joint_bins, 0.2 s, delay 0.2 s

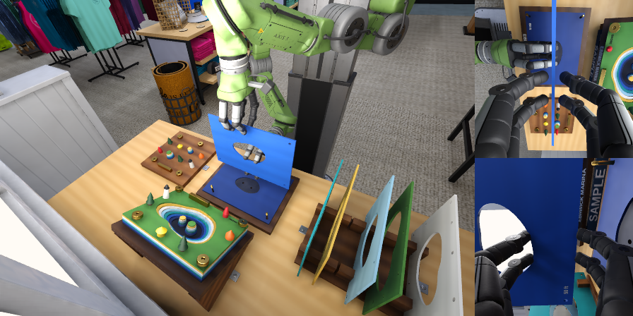R joints -48 -5 -17 98 63 56 93, 500 -10 127, 100 2 0, 0 0 -100, 55, tips 18 -36 146, 18 35 146, -18 36 146, -18 -36 146. L joints -28 7 86 20 119 149 -33, 506 -32 284, 0 0 -100, 100 0 0, 13, tips 18 14 146, 18 -15 146, -18 -15 146, -18 15 147. Torso joints 824. Base. Camera 873 235 622, -55 -44 -71, -54 83 -10

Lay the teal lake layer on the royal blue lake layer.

128 128 128 128 128 128 128 83 128 128 128 128 128 128 128 128 128 128 128 128 128 132 134 121 123 134 124 28 128 128 128 128 128 128 128 128 128 128 128 128 128 128 128 128
